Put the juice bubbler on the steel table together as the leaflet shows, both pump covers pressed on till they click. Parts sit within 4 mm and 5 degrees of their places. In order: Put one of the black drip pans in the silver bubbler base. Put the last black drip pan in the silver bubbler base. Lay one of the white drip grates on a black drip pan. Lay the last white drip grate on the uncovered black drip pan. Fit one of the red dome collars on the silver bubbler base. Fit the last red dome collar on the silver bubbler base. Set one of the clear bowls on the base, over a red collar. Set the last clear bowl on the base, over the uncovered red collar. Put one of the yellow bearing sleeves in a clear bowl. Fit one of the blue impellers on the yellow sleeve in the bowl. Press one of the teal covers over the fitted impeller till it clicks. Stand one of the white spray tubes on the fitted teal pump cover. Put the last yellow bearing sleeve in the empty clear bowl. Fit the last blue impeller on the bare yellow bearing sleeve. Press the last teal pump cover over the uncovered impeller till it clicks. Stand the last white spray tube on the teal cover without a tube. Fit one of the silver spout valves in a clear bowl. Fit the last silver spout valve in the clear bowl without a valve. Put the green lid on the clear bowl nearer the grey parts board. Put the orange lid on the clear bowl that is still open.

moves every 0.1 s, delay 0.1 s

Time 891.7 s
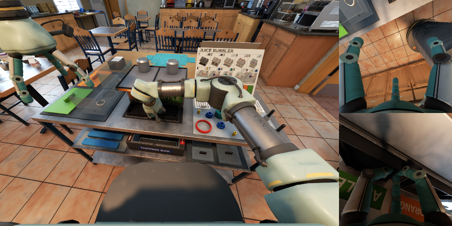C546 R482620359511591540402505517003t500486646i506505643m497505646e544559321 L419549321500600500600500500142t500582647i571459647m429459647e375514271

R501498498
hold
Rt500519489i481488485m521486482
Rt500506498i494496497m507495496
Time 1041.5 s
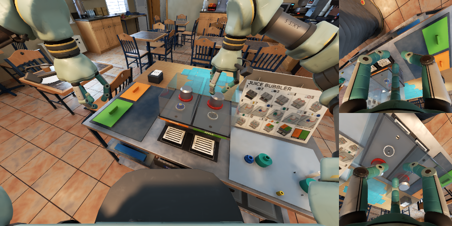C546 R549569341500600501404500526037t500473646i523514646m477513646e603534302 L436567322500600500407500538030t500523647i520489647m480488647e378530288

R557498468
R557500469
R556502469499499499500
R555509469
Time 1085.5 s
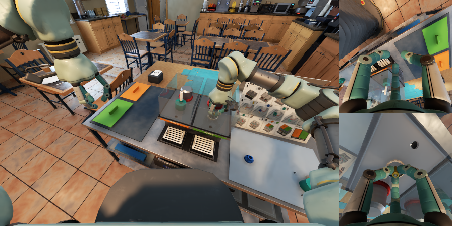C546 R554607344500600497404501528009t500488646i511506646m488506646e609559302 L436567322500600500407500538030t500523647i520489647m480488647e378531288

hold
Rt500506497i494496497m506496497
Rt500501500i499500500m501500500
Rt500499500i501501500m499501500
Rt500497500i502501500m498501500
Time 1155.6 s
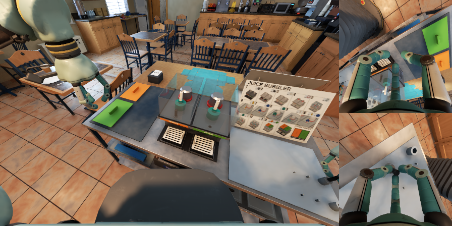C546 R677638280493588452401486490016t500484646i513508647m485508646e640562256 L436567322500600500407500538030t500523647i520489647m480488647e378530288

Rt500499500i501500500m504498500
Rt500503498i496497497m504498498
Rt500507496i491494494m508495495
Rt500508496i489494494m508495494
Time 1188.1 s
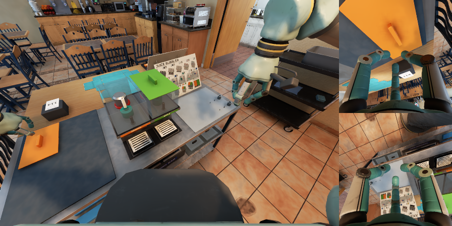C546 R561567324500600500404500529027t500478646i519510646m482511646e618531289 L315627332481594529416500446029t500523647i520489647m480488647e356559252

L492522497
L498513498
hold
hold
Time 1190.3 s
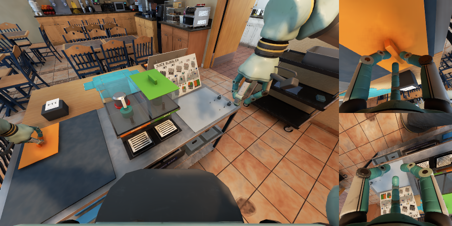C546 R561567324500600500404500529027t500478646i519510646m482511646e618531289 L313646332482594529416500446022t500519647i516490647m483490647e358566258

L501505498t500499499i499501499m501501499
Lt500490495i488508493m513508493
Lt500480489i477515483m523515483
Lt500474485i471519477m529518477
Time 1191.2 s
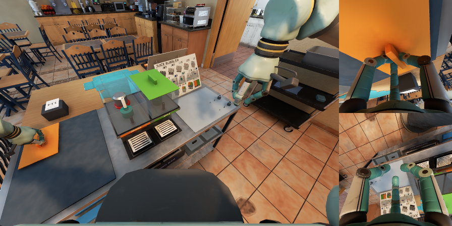C546 R561567324500600500404500529027t500478646i519510646m482511646e618531289 L313649332482594529416500446007t500516646i506492643m494492643e358568259

L501463499
L502454499
L503444499i483520483m517520483
L505439500
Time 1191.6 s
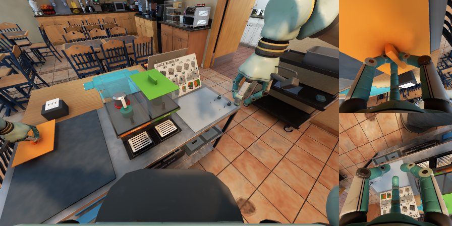C546 R562567324500600500404500529027t500478646i519510646m482511646e618531288 L313639332482594529416500446007t500516646i506493643m494493643e357563256

L511436502i484521484m516520484
L518438504
L529442507t500473483i485521484m515521484
L537447509
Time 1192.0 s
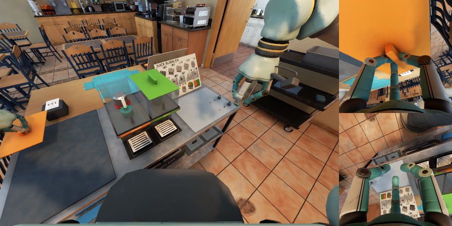C546 R562567324500600500404500529027t500478646i519510646m482511646e618531289 L316618333482594529416500446007t500516646i506493643m494493643e356557251

L545453512i486521485m514521485
L549457513
L552461514t500474485i477517480m522516480
L552462514
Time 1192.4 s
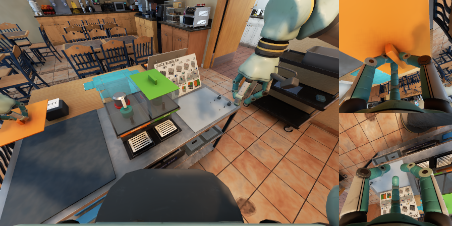C546 R562567324500600500404500529027t500478646i519510646m482511646e618531289 L330601337482594529416500446007t500517646i506493643m494493643e356554251

L552462514e506485518
L552461514e508481523
L552461514
L552462514
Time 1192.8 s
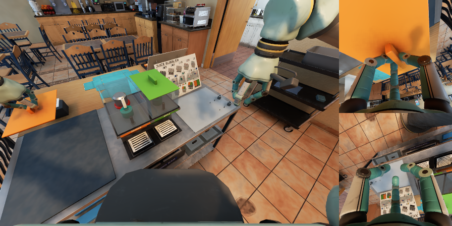C546 R561567324500600500404500529027t500478646i519510646m482511646e618531289 L348588342482594529416500446007t500516646i505492643m494492643e357549256

L552461514
L553462514i479517481m521517481
L555465512
L556469511
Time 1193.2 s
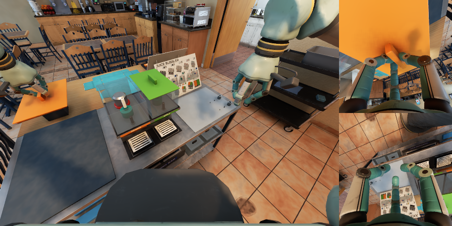C546 R561567324500600500404500529027t500478646i519510646m482511646e618531288 L366575347482594529416500446007t500516646i505492643m494492643e361542265

L559474509
L561479508
L563486506
L564491505
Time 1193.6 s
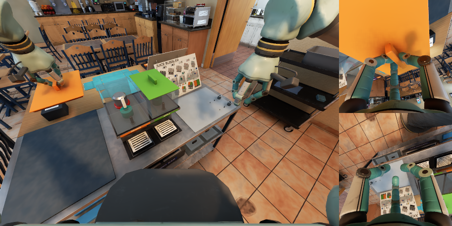C546 R561567323500600500404500529027t500478646i519510646m482511646e618531288 L386566351482594529416500446007t500516646i505492643m494492643e368534275

L565495503
L565496502
L565497502
L564497502e533489531
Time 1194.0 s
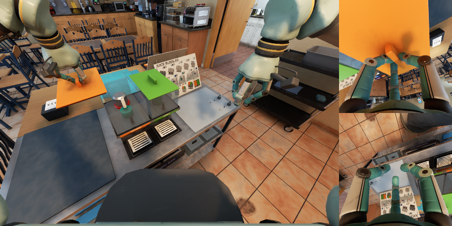C546 R561567323500600500404500529027t500478646i519510646m482511646e618531288 L409564353481594529416500446007t500516646i505492643m494492643e376530285

L562498502
L558499502
L549505501
L538512500
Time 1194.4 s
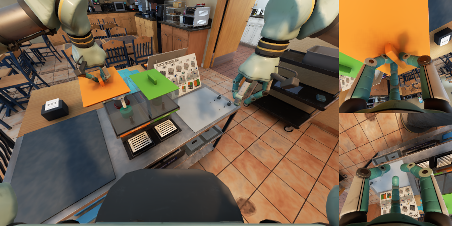C546 R561567323500600500404500529027t500478646i519510646m482511646e618531288 L431563354481594529416500446007t500516646i505492643m494492643e388526295

L523517499
L511518499
L503512499
hold
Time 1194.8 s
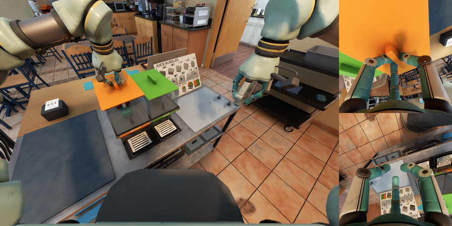C546 R561567323500600500404500529027t500478646i519510646m482511646e617531288 L442569354481594529416500446007t500516646i505492643m494492643e394529301

hold
hold
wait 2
L498499498
hold
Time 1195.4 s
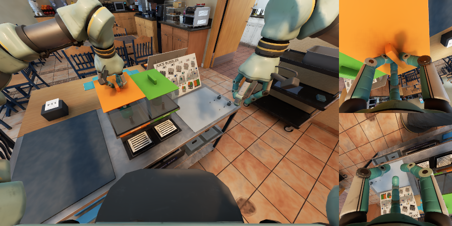C546 R561567323500600500404500529027t500478646i519510646m482511646e618531288 L442571354482594529416500446007t500516646i505492643m494492643e394530302

L498499498
hold
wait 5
L500502500499500501500
L501505500498500503500
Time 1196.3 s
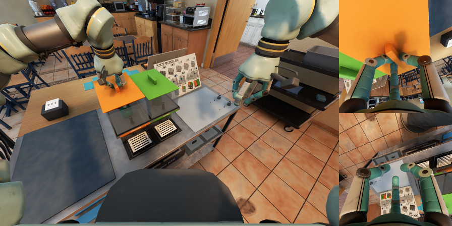C546 R561567323500600500404500529027t500478646i519510646m482511646e618531288 L442571354482594529416500446007t500516646i505492643m494492643e393530301

L501507500
L501506499
L500505499
L500505499
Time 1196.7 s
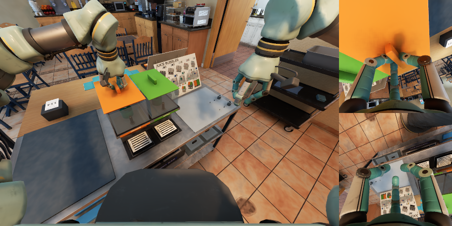C546 R561567323500600500404500529027t500478646i519510646m482511646e618531288 L442573354479594527416497446007t500516646i505492643m494492643e395531302

L499505499
L500505498
hold
hold
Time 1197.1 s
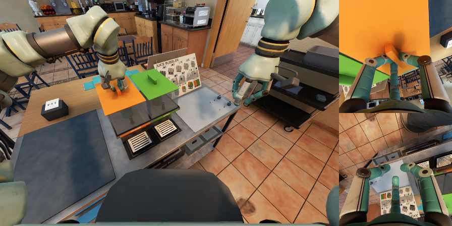C546 R561567323500600500404500529027t500478646i519510646m482511646e618531288 L442576354479594527416497446007t500516646i505492643m494492643e394532303

hold
L500497499t500481490i484513487m516513487
L499496499t500493497i494505496m506505496
Lt500501500i501500500m499500500
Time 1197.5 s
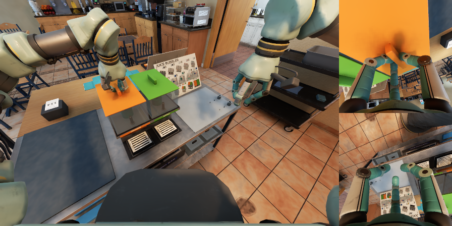C546 R561567323500600500404500529027t500478646i519510646m482511646e618531288 L442576354479594527416497446008t500517646i505492643m494492643e394533303

Lt500502500i502499500m498499500
Lt500502499i502499500m498499500
Lt500503500i503498500m497498500
Lt500504500i509497502m491497502
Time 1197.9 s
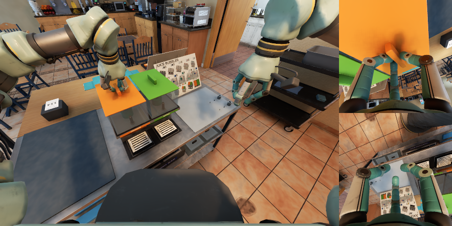C546 R561567323500600500404500529027t500478646i519510646m482511646e618531288 L442576354479594527416497446014t500520646i508491644m492491643e394532303

Li511498502m490498502
Lt500501500m492499502
L500499499i505500501
Li502500501m497500501
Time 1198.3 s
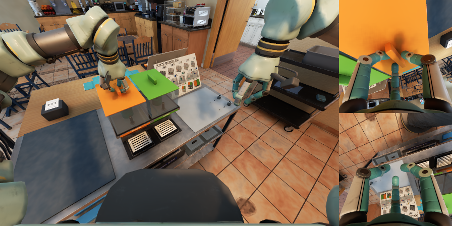C546 R561567323500600500404500529027t500478646i519510646m482511646e618531288 L442576354479594527416497446027t500523646i518489646m482489645e394532303

L500497499
L500489499
L500478498t500505500i505498500m495497500
L499467494t500513500i512493500m488493500
L497463488499501499500t500519500i517490500m483490500
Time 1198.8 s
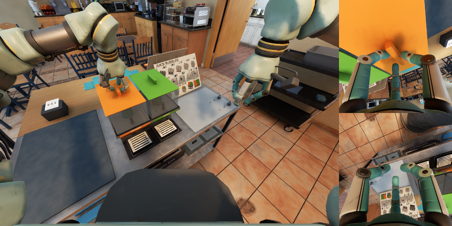C546 R561567323500600500404500529027t500478646i519510646m482511646e618531288 L442573355479594527416497446031t500524646i520488646m480488646e395530302

L493470473497501498500
L489481457494502496500t500508500
L487492444492502495500
L486497439492503494500
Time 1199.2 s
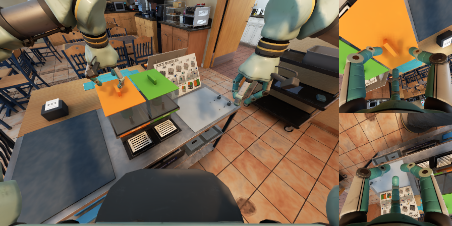C546 R561567323500600500404500529027t500478646i519510646m482511646e617531288 L440562347482595524415497447068t500542646i536479647m464479646e392524297

L486499438492503494500
L486499438492503494500
L486499439491502495500
L486499439491502495500
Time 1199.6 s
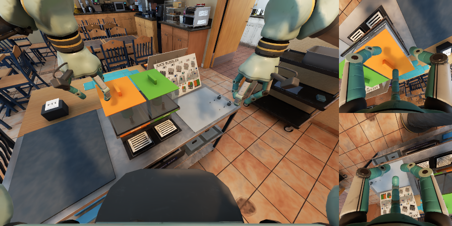C546 R561567323500600500404500529027t500478646i519510646m482511646e618531288 L435562325489598516413499450070t500543646i537478646m463478646e381526288

L487499441491502495500
L488499444492502495500
L490500451493502496500
L491500458494502496500
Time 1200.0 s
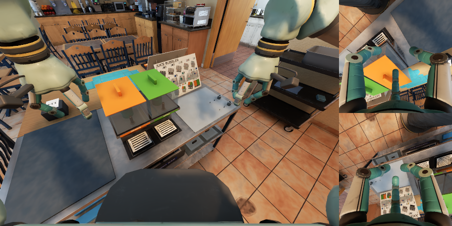C546 R561567324500600500404500529027t500478646i519510646m482511646e618531289 L431562305496600507412499453070t500543646i537478646m463478646e372530279

L493500468495502497500
L495499475496501498500
L498499485
hold
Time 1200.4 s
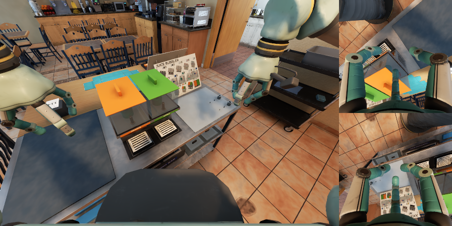C546 R561567324500600500404500529027t500478646i519510646m482511646e618531289 L428562292500600501411500455070t500543646i537478646m463478646e367532273

hold
hold
hold
hold
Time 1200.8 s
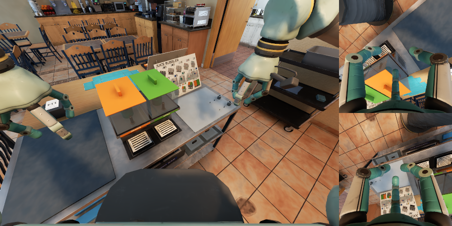C546 R561567324500600500404500529027t500478646i519510646m482511646e618531289 L428562290500600500411500455070t500543646i537478646m463478646e367533273

hold
hold
hold
hold
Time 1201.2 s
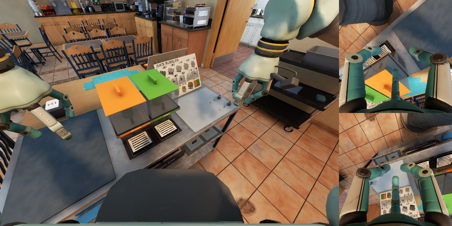C546 R561567324500600500404500529027t500478646i519510646m482511646e618531289 L428562290500600500411500455070t500543646i537478646m463478646e367533273

hold
hold
hold
hold
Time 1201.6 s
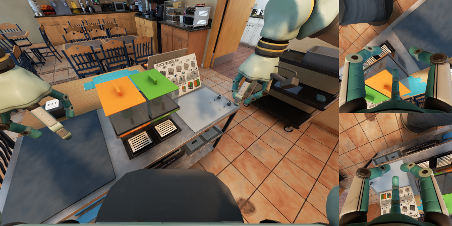C546 R561567324500600500404500529027t500478646i519510646m482511646e618531289 L428562290500600500411500455070t500543646i537478646m463478646e367533273

done
